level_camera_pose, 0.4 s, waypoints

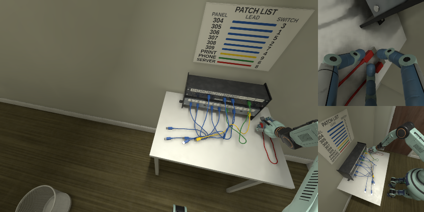R 639 731 430, 18 70 69, 93 -35 13, 25, tips 0 -21 147, 18 10 147, -18 10 147. Base. Camera 758, 0 79 62, 100 0 0
R660683358518570569593465513025t500500500i500500500m500500500 B500500500

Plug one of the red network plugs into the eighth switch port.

R660685359518570569593464512025t500499500
